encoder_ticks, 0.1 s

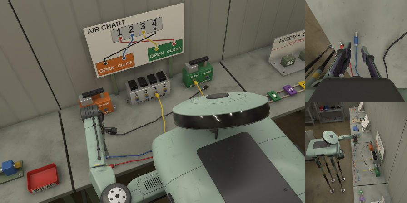R joints -107 104 77 111 -108 -96 -78, 513 332 920, -1 0 -100, 95 -32 0, 30. Torso joints 600. Base. Camera -269 303 1996, 65 -19 -73, -36 -93 -7
828,3236,2927,3316,816,951,1157,30,600,0,0,2048

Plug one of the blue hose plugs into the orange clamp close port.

827,3226,2938,3324,829,958,1155,30,600,0,0,2048
